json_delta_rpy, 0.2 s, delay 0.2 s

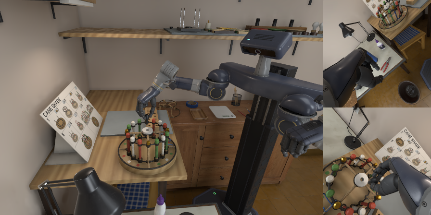R 532 -205 208, 0 0 -100, 99 -14 0, 15, tips 15 31 124, 24 60 125, 6 60 125, -10 43 56, -22 42 51. L 249 299 231, 0 -1 -100, -82 57 0, 7, tips 15 -31 125, 15 -62 125, 6 -44 74, -10 -41 66, -21 -39 59. Base. Camera 892 497 639, -48 -76 -44, -85 52 3

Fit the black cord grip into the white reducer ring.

{"right": {"position": {"x": 0.9, "y": 2.5, "z": -2.2}, "grip": 0.00}}
